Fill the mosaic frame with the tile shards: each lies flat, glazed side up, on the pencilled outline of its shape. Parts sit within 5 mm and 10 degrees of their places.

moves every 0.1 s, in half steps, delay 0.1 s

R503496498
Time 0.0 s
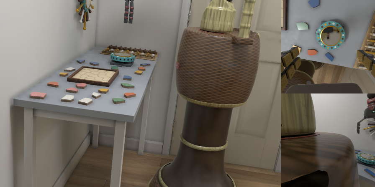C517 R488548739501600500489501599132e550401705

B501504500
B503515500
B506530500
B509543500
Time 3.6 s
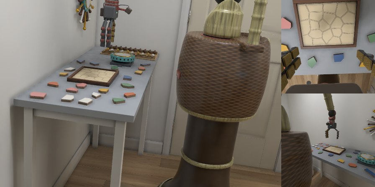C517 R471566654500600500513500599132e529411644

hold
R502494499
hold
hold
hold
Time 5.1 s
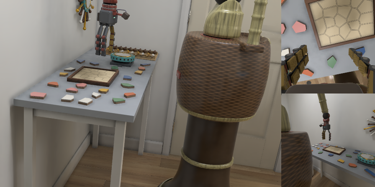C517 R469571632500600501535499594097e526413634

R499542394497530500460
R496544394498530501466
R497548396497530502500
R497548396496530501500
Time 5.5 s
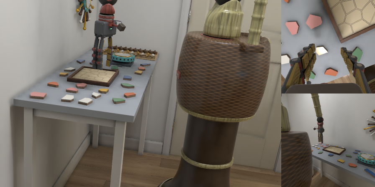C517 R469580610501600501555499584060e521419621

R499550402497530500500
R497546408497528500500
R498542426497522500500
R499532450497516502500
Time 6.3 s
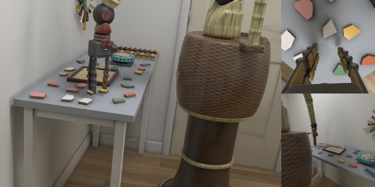C517 R468595584500600500574500567049e514433602

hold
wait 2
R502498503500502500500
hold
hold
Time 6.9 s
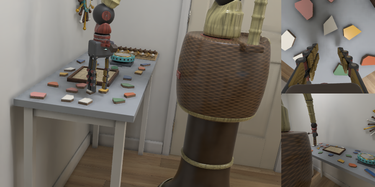C517 R468595584500600500574500567049e514433602

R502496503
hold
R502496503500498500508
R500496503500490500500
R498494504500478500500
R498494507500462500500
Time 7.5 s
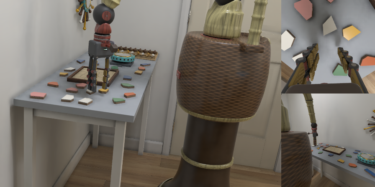C517 R468595585500600500573500569049e514433603

R496494508500450500500
R496494508500440500500
R495494509500434500500
R496494511500432500500
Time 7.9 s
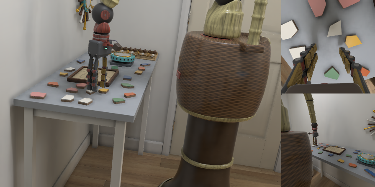C517 R467595586501600500546500589057e514433603

R494494512500432500500
R495494509498432501500
R495494509498432501500
R496496511501432502500
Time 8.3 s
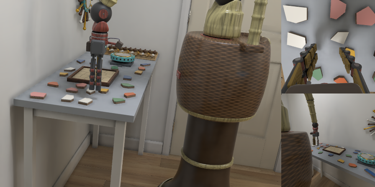C517 R465594587501600499498501600057e513433605

R495496509501432502500
R496496508500432500500
R496496511500432500500
R496496511500432500500
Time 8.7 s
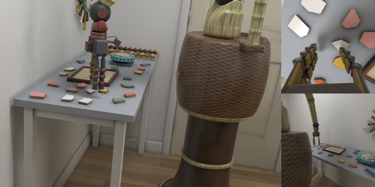C517 R464594589501600500451501587057e513433606

R496496511500432500500
R495496509501432502500
R495496509500432503500
R495498509498430501500
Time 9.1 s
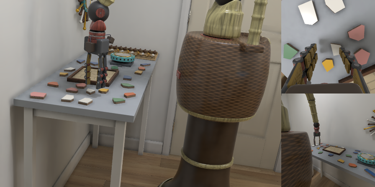C517 R463594591501600500415501553057e512433607

R495498509500432500500
R495498509500432500500
R495496509500432500500
R496498511500432500500
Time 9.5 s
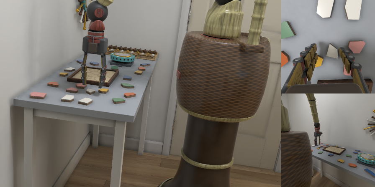C517 R461594592501600500400501506057e511434608

R496498511501432502500
R496500511501432502500
R495498509498432501500
R495498509498432501500
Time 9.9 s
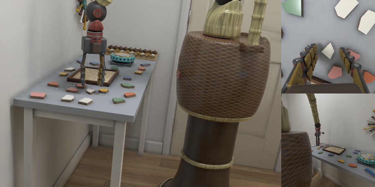C517 R460594594501600500409501458057e511434609

R495498509500432500500
R497500510500436500500
R496500508500444500500
R498498507500460500500
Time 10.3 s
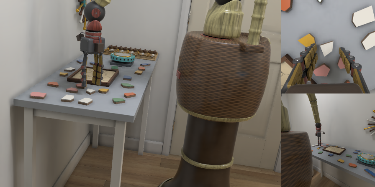C517 R458595596501600500439501421057e510435610

R499498506500474500500
R501498504500488500500
hold
hold
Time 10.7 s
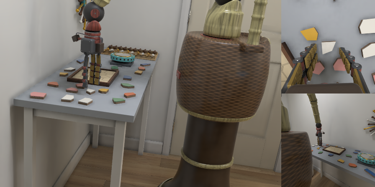C517 R458595597501600500458501409057e509436611

R503506500500500503500
R503518500
R503524500
R498522501
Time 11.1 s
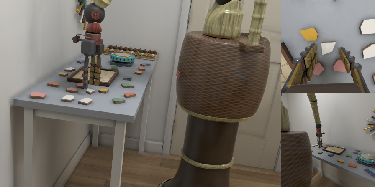C517 R458597596500600500458500409057e509437610

R501514502
R501508502500500500477
hold
hold
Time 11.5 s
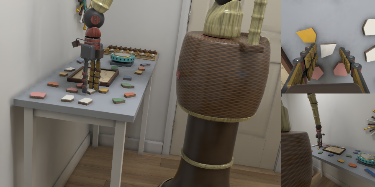C517 R458601596501600500458500409057e507440610

hold
hold
hold
hold
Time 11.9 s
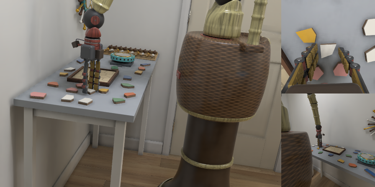C517 R458602596501600500458500409049e507440610

hold
R502494503500500500496
R502478503
R502460503
